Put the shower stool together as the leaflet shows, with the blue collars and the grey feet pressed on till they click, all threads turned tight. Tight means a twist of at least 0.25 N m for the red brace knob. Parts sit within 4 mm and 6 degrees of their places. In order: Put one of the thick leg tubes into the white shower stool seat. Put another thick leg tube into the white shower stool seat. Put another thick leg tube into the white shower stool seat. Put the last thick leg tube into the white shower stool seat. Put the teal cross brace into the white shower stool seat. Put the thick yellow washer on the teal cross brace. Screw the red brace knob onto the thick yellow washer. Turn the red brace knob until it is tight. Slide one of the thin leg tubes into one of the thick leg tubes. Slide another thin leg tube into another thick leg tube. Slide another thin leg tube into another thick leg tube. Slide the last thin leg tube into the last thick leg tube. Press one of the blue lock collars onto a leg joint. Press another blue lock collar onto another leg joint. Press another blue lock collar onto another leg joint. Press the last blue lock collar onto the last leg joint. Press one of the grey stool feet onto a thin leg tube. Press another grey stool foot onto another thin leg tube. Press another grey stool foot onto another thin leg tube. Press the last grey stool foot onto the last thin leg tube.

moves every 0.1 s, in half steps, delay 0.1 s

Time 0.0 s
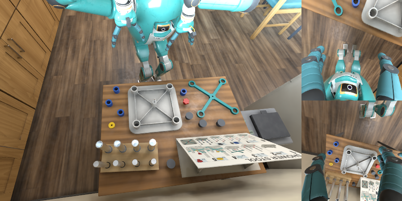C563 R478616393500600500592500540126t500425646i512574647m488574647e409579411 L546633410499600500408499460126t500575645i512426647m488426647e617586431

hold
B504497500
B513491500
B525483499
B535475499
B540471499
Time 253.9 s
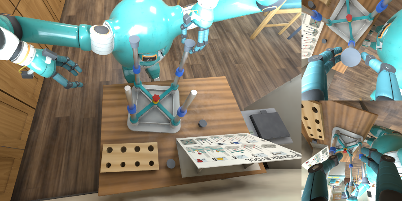C563 R439604329543588519459501591044t500469645i512530647m488530646e373588371 L543595368490599491446502584048t500532645i512468647m488468646e614564398

L500488500t500502500i500498499m500498500
L500474500
L500462500t500502501i500499500
L502456494500498500500
L512458469500492500500
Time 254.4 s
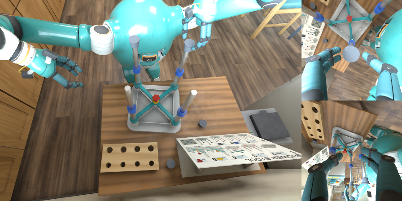C563 R439604329543588519459501591044t500469645i512530647m488530646e373588371 L543589367489599491446502584053t500535645i512466646m488466646e613562399

L525468441500484500500
L540492416500478500500e493504484
L547520405500474500500e501514482
L550552413500474500500e513530483
L548578427500476500500e523540489
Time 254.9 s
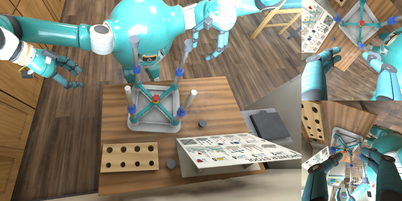C563 R439604329543588519459501591044t500469645i512530647m488530646e373587371 L551585351490599490433501575053t500536646i512465647m488466646e611562395

L547594443498478500500e530544496
L542602454498482500500e530544500
L540606460498486500500
L540606462498486500500
L542606462500486500500
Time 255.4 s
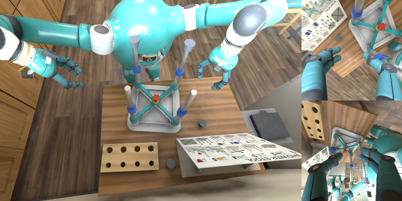C563 R439604329543588519459501591044t500469645i512530647m488530646e373588371 L564613334492599488420501560053t500536646i512465647m488466646e618574393

L542604460500488502500
L544602458498490502500e516542497
L544602458498492500500
L542604458500492500500
L538606460500492500500
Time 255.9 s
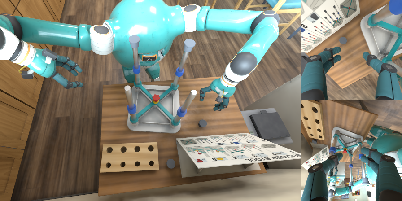C563 R439604329543588519459501591044t500469645i512530647m488530646e373588371 L576641323493599488414500552053t500536646i512465647m488466646e623587392

L534606466498492500500
L529602472498494500500
L519588479498496500500e499536488
L511572487498496500500
L506552494
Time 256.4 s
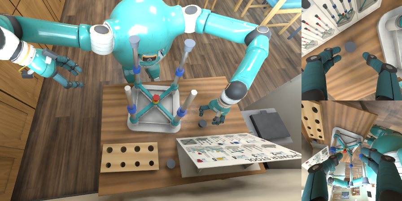C563 R439604329543588519459501591044t500469645i512530647m488530646e373588371 L584667315493599487411500547053t500536646i512465647m488466646e623600388

L502540498500498500500
L500526498
L500518500
L500508500
L500504502
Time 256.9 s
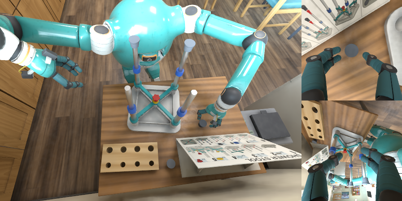C563 R439604329543588519459501591044t500469645i512530647m488530646e373588371 L584676314494599487411500545053t500536646i512465647m488466646e623605386

hold
hold
hold
L500518498
L500536498498498500500
L500546500
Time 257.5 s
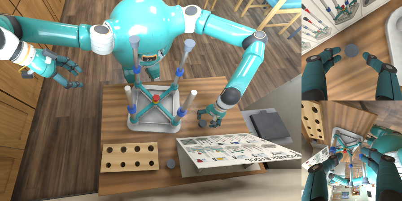C563 R439604329543588519459501591044t500469645i512530647m488530646e373588371 L584677314494599487411500545053t500536646i512465647m488466646e623605386

L500546500t500495500i500504500m500504500
L500538500t500488500i500512500m500512500
L500526500t500487500i500512500
L500514502t500487500i500512500m500512500
Lt500487500i500513500m500512500
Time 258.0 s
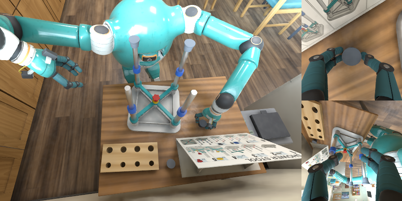C563 R439604329543588519459501591044t500469645i512530647m488530646e373588371 L584688314494599486410501545036t500527646i512474647m488474647e623611385

Lt500497499i500502499m500501500
Lt500488495i500509497m500508497
Lt500478489i500517493m500516493
Lt500473486i500521491m500520491
Lt500475488
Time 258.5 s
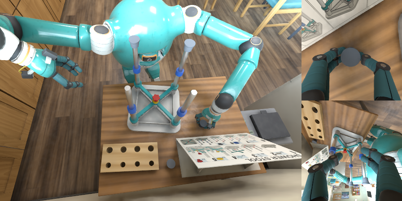C563 R439604329543588519459501591044t500469645i512530647m488530646e373588371 L584689314494599486410501544025t500520645i512478647m488478646e623611385

Lt500475488i500522491m500521492
hold
Lt500478491i500519494m500518494
Lt500480491i500517494m500517494
hold
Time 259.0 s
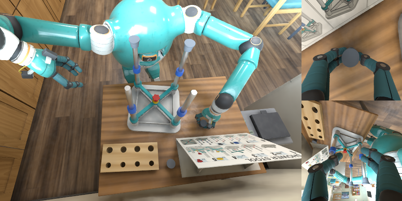C563 R439604329543588519459501591044t500469645i512530647m488530646e373588371 L584689314494599486410501544020t500518644i512481645m488480645e623611385

Li500516494
hold
hold
L500486498
L500470498500502500500
L500448498e500468502
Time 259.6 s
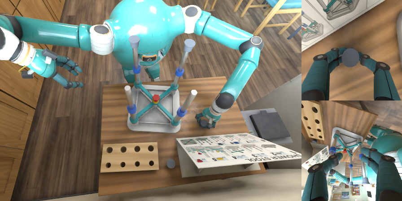C563 R439604329543588519459501591044t500469645i512530647m488530646e373588371 L584687314494599486411501545020t500518644i512481646m488480645e623611385

L496430500
L484404499
L476388497502500500500
L470380496
L468380496t500478490i500518493m500519493
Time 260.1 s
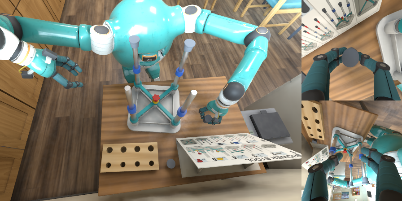C563 R439604329543588519459501591044t500469645i512530647m488530646e373588371 L580663314493599486411500545020t500518644i512481646m488480645e623600386

L468380498e477444489
L472378497502500498500e474438491
L476378497
L480378499
L482376499t500477489i500519493m500520492
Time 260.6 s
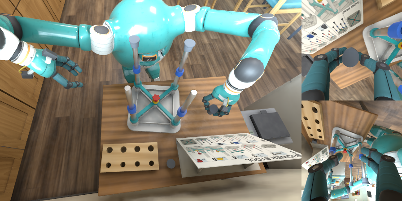C563 R439604329543588519459501591044t500469645i512530647m488530646e373588371 L573630313494599487411501546020t500518644i512482646m488481645e616585384

L480376499500500498500
L474378499
L466382500e445440487
L450390499
L434400497500498498500
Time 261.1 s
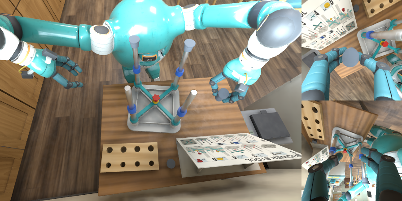C563 R439604329543588519459501591044t500469645i512530647m488530646e373588371 L565597314494599487411501546019t500518644i512482646m488481645e605571380

L420428496
L416454494500500498500
L426482496
L440500497500500498500
L462512498
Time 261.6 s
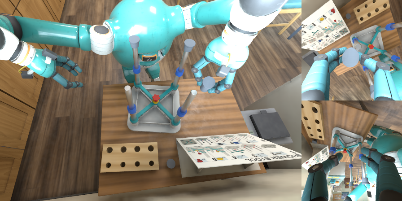C563 R439604329543588519459501591044t500469645i512530647m488530646e373588371 L545583313496599487411502545019t500518644i512482646m488481645e586561374

L480518499
L492514498
L496506500
L498502500
hold
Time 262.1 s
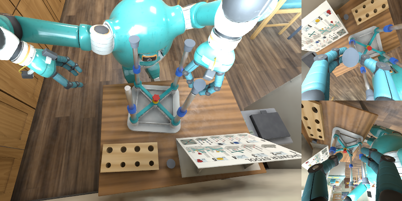C563 R439604329543588519459501591044t500469645i512530647m488530646e373588371 L541586313496599487411503545019t500518644i512482646m488481645e584562373

hold
L498502500498500506500t500474487i500520491m500522491
L496504502499500512500t500472486i500522491m500524490
L498510502499500510500t500471485i500523490
L502514500
L500516500
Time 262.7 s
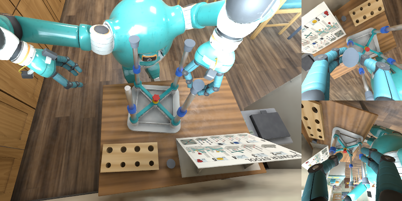C563 R439604329543588519459501591044t500469645i512530647m488530646e373588371 L540587313491599486411498545018t500517644i512482645m488481645e587564373

L500516500m500525489
L500516500
L500518500
hold
hold
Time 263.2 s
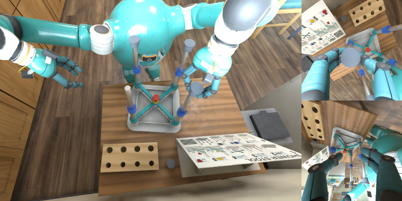C563 R439604329543588519459501591044t500469645i512530647m488530646e373588371 L540591313490599486411498545020t500518644i512481646m488480646e589565373

hold
hold
L500510502e504498504
L500522502
L500524502
